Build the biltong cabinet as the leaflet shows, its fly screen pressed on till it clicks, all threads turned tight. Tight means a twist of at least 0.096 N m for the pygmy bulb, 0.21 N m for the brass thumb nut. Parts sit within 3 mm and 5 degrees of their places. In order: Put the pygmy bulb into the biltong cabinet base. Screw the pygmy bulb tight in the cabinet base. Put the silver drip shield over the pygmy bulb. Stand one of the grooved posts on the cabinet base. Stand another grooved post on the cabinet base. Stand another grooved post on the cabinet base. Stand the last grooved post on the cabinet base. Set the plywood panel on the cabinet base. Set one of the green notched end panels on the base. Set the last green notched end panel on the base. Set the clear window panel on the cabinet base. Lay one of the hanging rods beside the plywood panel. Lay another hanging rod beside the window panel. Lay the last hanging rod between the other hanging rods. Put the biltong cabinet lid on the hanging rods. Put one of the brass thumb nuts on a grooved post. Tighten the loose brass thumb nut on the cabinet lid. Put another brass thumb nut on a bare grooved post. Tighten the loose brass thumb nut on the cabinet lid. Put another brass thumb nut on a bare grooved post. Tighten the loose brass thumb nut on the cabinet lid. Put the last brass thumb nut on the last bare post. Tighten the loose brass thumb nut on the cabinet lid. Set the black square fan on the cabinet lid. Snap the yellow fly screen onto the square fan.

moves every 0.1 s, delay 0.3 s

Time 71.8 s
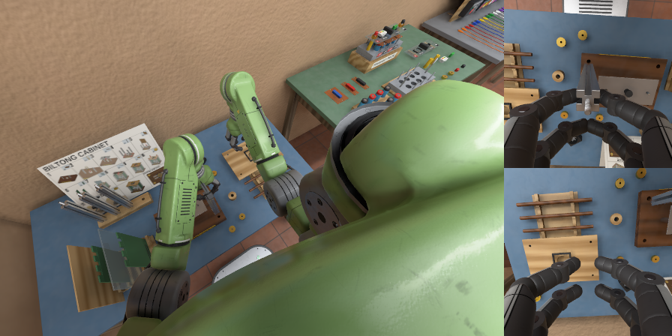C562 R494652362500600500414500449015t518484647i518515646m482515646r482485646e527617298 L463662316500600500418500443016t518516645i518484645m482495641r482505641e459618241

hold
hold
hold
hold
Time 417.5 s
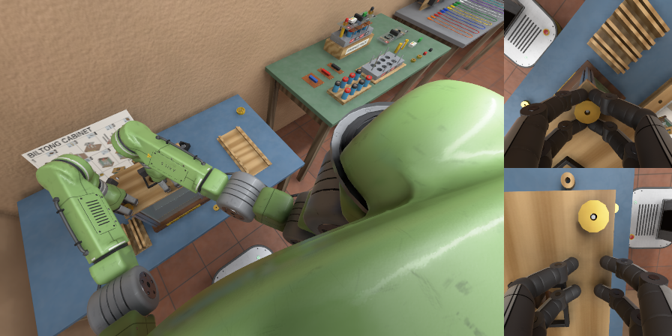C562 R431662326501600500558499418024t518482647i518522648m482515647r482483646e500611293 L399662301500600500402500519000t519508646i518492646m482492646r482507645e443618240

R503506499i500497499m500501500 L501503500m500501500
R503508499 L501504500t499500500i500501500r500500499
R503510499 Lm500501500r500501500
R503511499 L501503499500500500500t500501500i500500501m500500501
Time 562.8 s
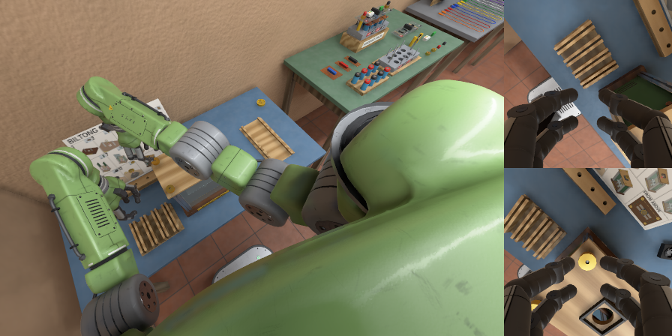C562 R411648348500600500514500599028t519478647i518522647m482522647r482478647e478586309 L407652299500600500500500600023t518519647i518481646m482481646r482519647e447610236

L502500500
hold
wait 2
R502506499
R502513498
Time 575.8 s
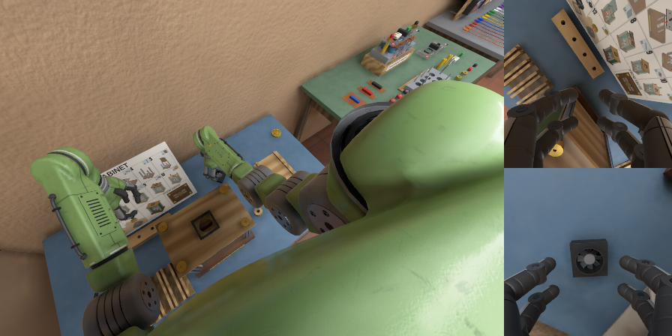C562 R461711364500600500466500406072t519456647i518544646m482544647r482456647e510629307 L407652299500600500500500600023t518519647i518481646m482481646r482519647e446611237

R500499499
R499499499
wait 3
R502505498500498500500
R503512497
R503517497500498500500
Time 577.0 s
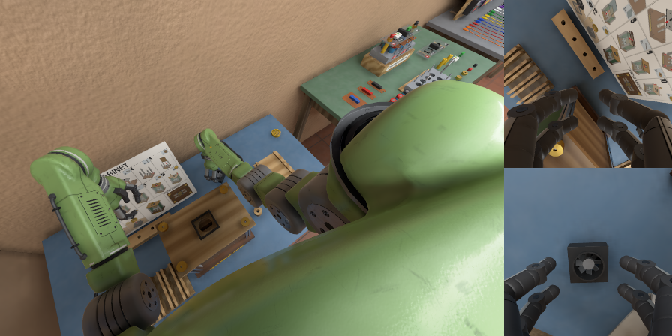C562 R461716364500600500468500405072t519456647i518544646m482544647r482456647e509629308 L407652299500600500500500600023t518519647i518481646m482481646r482519647e446611237

R501509499t500512500i500488500m500488500r500512500
Rt500512500i500488500m500488500r500512500
Rt500502500i500497500m500497500r500503500
R501500499t500507498i500488498m500489498r500510498
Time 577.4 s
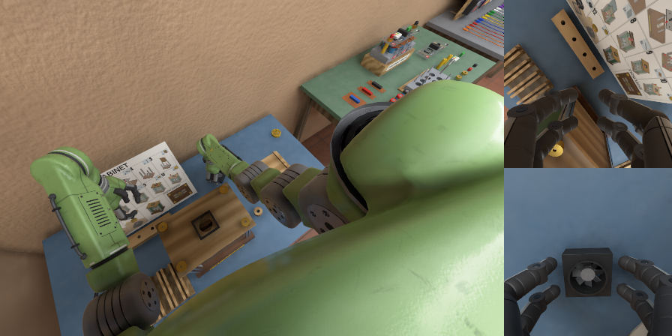C562 R461723363500600500468500405066t519459647i518541646m482541647r482459647e507628310 L407652299500600500500500600023t518519647i518481646m482481646r482519647e446612236

Rt500514497i500478495m500479495r500520495
Rt500518495i500474493m500475493r500525493
hold
hold
R501490499t500516496 L494499498
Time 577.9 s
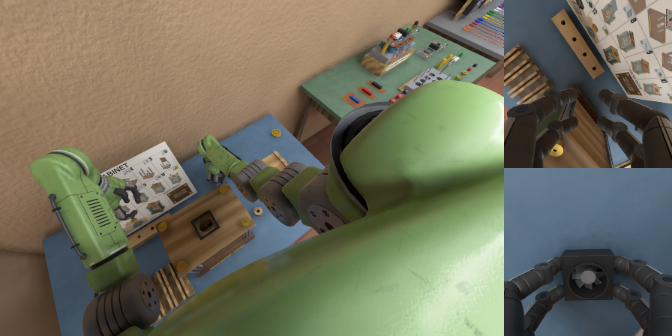C562 R461724363500600500468500405052t519466646i518534646m482534646r482466646e507627311 L407652299500600500500500600023t518519647i518481646m482481646r482519647e446611237

R500479498 L487499497
R498465493501504500500 L482499496
R496453487500508500500 L480499495
R492445478500511500500 L483499495
R489444470500513500500 L490500496
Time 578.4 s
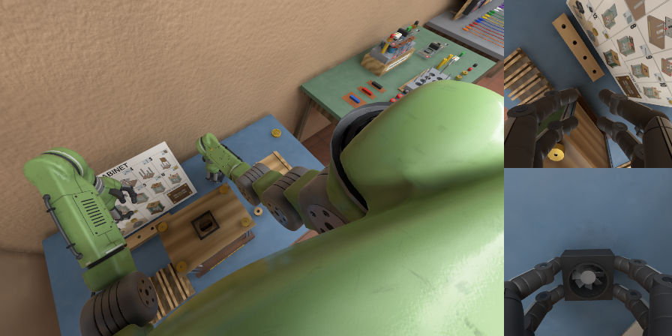C562 R461718363500600500468500405052t519466646i518534646m482534646r482466646e508629309 L403652299500600500500500600023t518519647i518481646m482481646r482519647e445611237

R486447462499514500500 L496500498
R484449459499514500500
R483450458499514500500
R483451457499514499500
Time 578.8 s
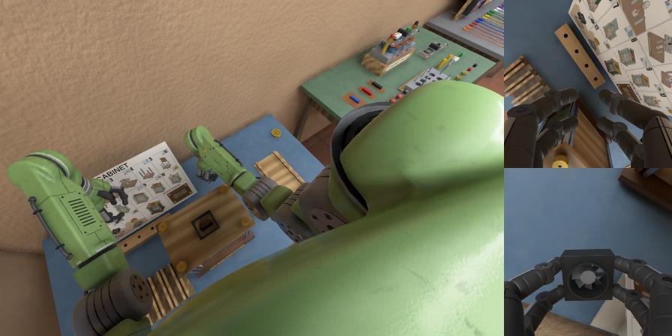C562 R457696353499600501452501412052t519466646i518534646m482534646r482466646e513632299 L397652298500600500500500600023t518519647i518481646m482481646r482519647e442610239

R483451457499514499500
R483451458499514500500
R484451461499513500500
R486454464499512500500
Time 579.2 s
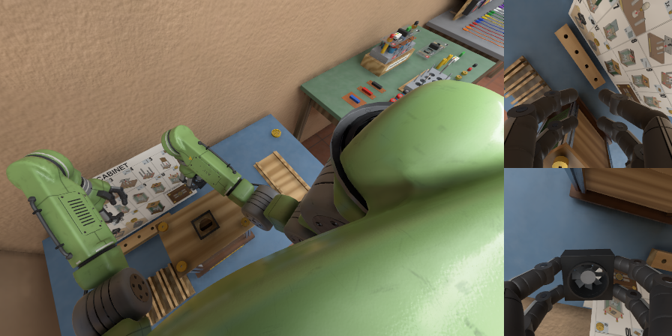C562 R450675335500600501435501424052t519466646i518534646m482534646r482466646e513631292 L396652298500600500500500600023t518519647i518481646m482481646r482519647e442611239

R489461470499510500500
R492469477499508500500
R495478485499506499500
R498486491499504500500
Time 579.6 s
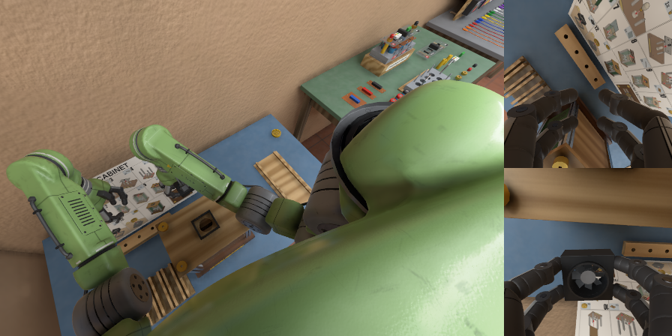C562 R444655319499600501422500437052t519466646i518534646m482534646r482466646e510623288 L397652298500600500500500600023t518519647i518481646m482481646r482519647e442611239

R500494496
R501498498
Re501490500
hold
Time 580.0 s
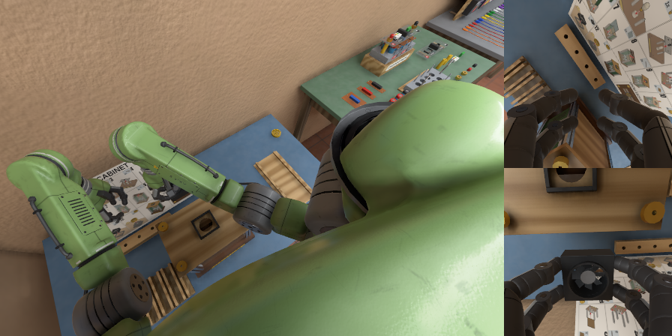C562 R442647314499600501418500443052t519466646i518534646m482534646r482466646e509614286 L396652298500600500500500600023t518519647i518481646m482481646r482519647e442611239

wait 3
R502500500
Re501491499
Re501491500
hold
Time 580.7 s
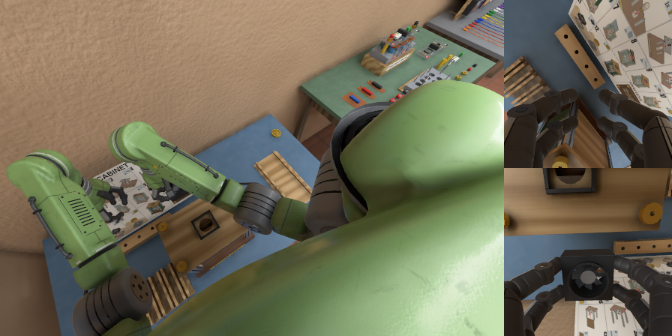C562 R442647314499600500418499443052t519466646i518534646m482534646r482466646e509613286 L397652298500600500500500600023t518519647i518481646m482481646r482519647e442611239

hold
B496499500
B484495500
Re500493500 B469490500
Re500491499 B457487501
Re499494501 Le498501502 B453486501
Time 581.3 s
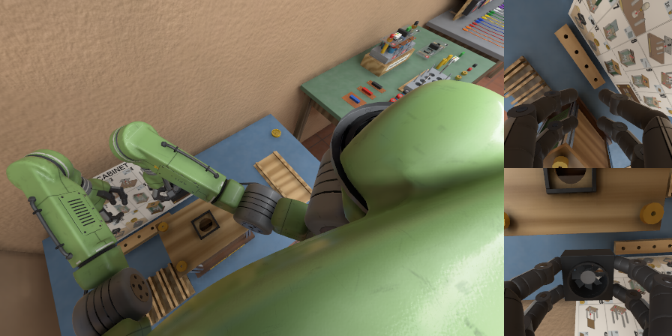C562 R442647314499600500418499443052t519466646i518534646m482534646r482466646e509613286 L397652298500600500500500600023t518519647i518481646m482481646r482519647e442611239

B457487500
B469490500
B486496500
hold
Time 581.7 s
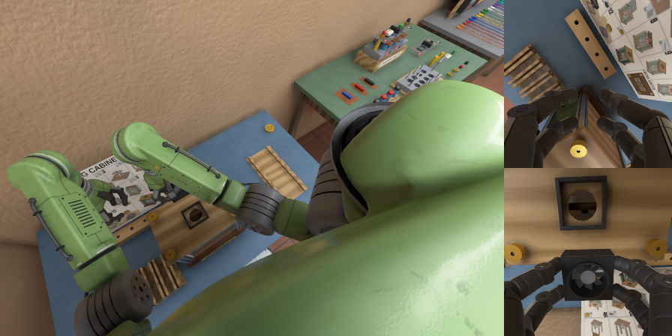C562 R443648313499600500418500443052t519466646i518534646m482534646r482466646e511612284 L398652297500600500500500600023t518519647i518481646m482481646r482519647e444611237

hold
hold
hold
hold
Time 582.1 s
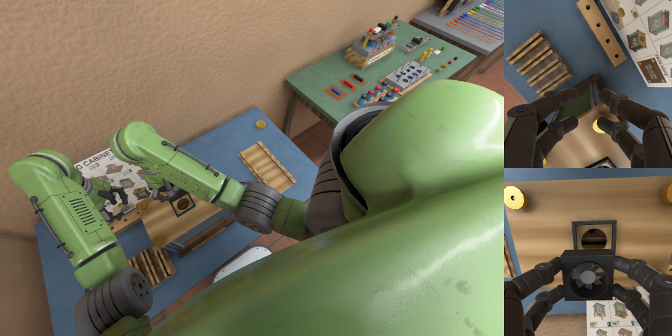C561 R440647315498600501418499443052t519466646i518534646m482534646r482466646e506612289 L395652299499600500500500600023t518519647i518481646m482481646r482519647e438612242

hold
hold
hold
hold
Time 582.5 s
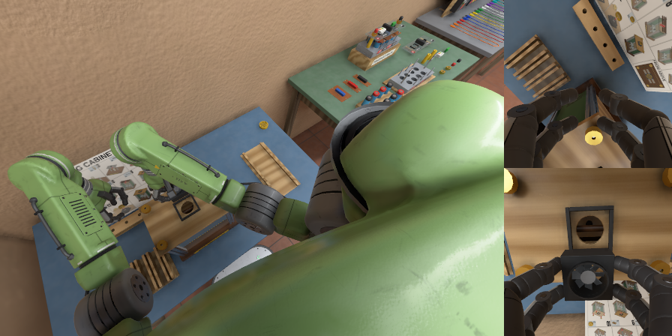C562 R443648313500600500418500443052t519466646i518534646m482534646r482466646e512612284 L397653297500600500500500600023t518519647i518481646m482481646r482519647e444611237

R498501502500500499500
R499502499500500500500
R499507496
R499511496500499501500e498505500
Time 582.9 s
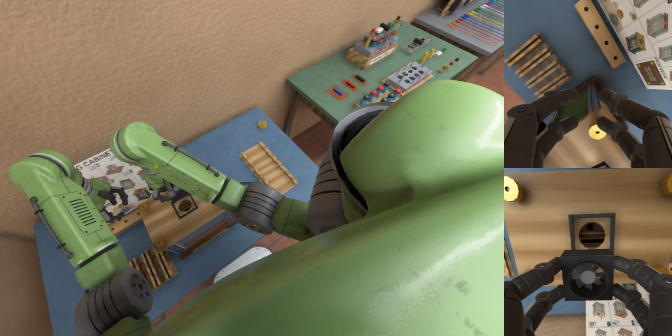C562 R442648314499600500418499443052t519466646i518534646m482534646r482466646e509612286 L396653298500600500500500600023t518519647i518481646m482481646r482519647e441611240

R498511497e498502500
R498508499e498502500
R498504500e498502500
Re498500500
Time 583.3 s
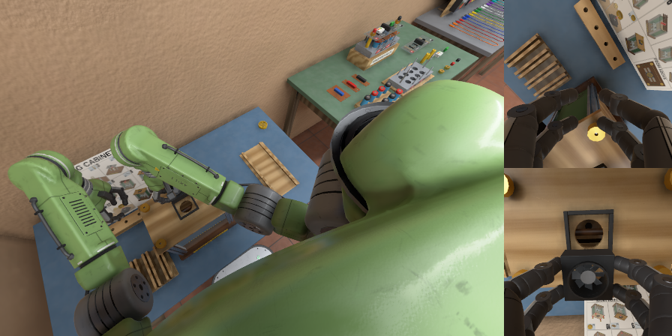C562 R441651313499600500418499443052t519466646i518534646m482534646r482466646e509614286 L397653298500600500500500600023t518519647i518481646m482481646r482519647e442612239

hold
hold
hold
hold
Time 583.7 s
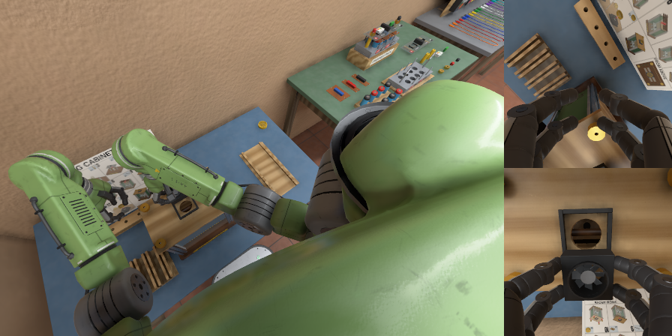C562 R440654313499600500418499443052t519466646i518534646m482534646r482466646e509614286 L396653298500600500500500600023t518519647i518481646m482481646r482519647e442611239

R503499499
R502499499
hold
hold
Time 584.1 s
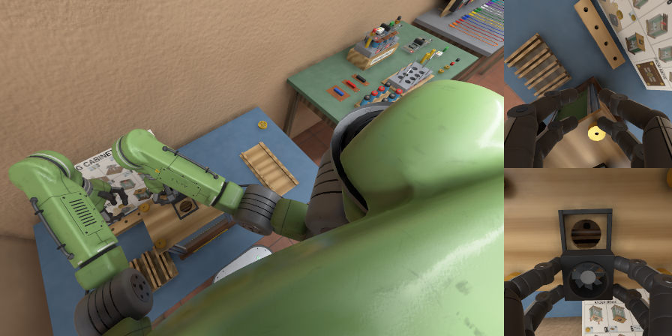C562 R440653313499600500418499443052t519466646i518534646m482534646r482466646e509614286 L396653298500600500500500600023t518519647i518481646m482481646r482519647e442612239

hold
R506501494
R510502488500500499500e510497494
R513503484e513497492
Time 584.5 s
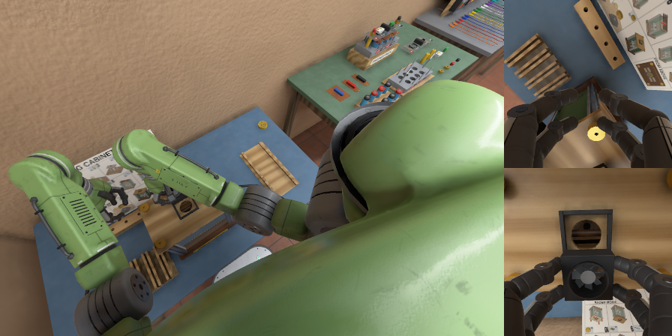C562 R440653313499600500418499443052t519466646i518534646m482534646r482466646e509614285 L397653298500600500500500600023t518519647i518481646m482481646r482519647e442611239

R514504482499499499500
R511505486
R507504491
R503505496
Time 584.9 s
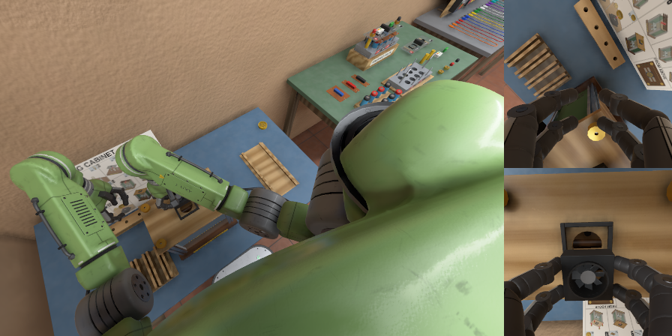C562 R443655309500600500418500443052t519466646i518534646m482534646r482466646e513615283 L397654298500600500500500600023t518519647i518481646m482481646r482519647e442612239

R502506498
R501506499
R501507499
R501506499
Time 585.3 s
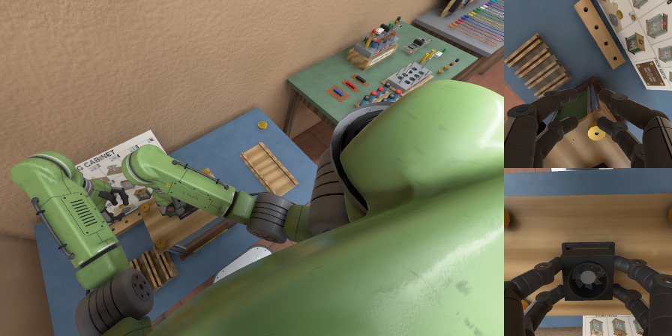C562 R446657305500600499419500442052t519466646i518534646m482534646r482466646e516616282 L396654298500600500500500600023t518519647i518481646m482481646r482519647e442612239

R502506499
R501503499
hold
hold
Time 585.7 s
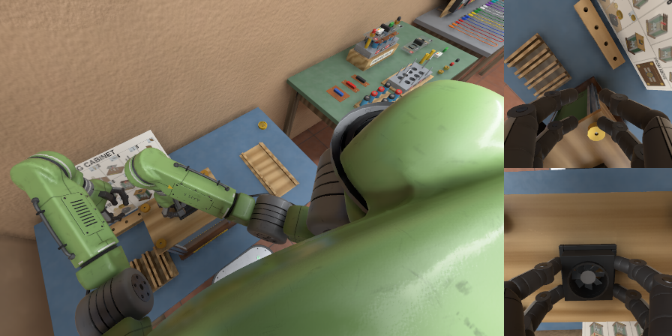C562 R446661304501600499419500442052t519466646i518534646m482534646r482466646e517618281 L397654298500600500500500600023t518519647i518481646m482481646r482519647e442612239

R501500500t500508499i500487498m500488498r500512498
R501499500t500499500i500499500m500499500r500501500
R501498499i500501500m500501500r500499500
Rt500499500i500502500m500501500r500499500
Rt500499500i500502500m500502500r500499500
